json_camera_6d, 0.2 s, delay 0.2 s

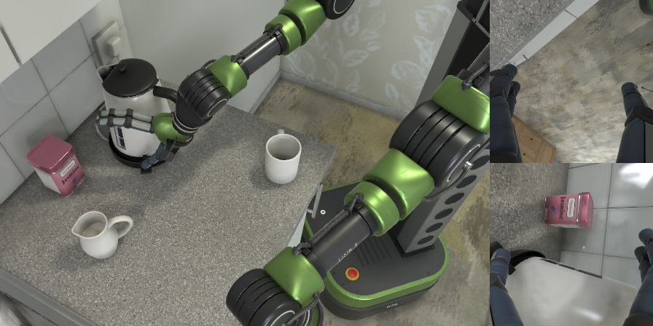R -262 -43 982, -94 23 26, -35 -55 -76, 126, tips 0 -86 138, 12 86 139, -12 86 139. L 64 321 786, -11 66 74, 92 -21 32, 126, tips 0 75 145, 12 -74 147, -12 -74 147. Camera 885, 0 -60 -80
{"right": {"position": [-0.262, -0.043, 0.982], "rotation": [0.034, 0.802, -0.596, -0.349, -0.550, -0.759], "gripper": 0.126, "thumb": [0.000, -0.086, 0.138], "index": [0.012, 0.086, 0.139], "middle": [-0.012, 0.086, 0.139]}, "left": {"position": [0.064, 0.321, 0.786], "rotation": [-0.373, -0.721, 0.583, 0.921, -0.214, 0.325], "gripper": 0.126, "thumb": [0.000, 0.075, 0.145], "index": [0.012, -0.074, 0.147], "middle": [-0.012, -0.074, 0.147]}}

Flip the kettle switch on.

{"right": {"position": [-0.262, -0.040, 0.985], "rotation": [0.035, 0.802, -0.596, -0.351, -0.549, -0.759], "gripper": 0.126, "thumb": [0.000, -0.088, 0.137], "index": [0.012, 0.086, 0.139], "middle": [-0.012, 0.086, 0.139]}, "left": {"position": [0.064, 0.321, 0.786], "rotation": [-0.374, -0.721, 0.583, 0.921, -0.214, 0.325], "gripper": 0.126, "thumb": [0.000, 0.075, 0.145], "index": [0.012, -0.074, 0.147], "middle": [-0.012, -0.074, 0.147]}}
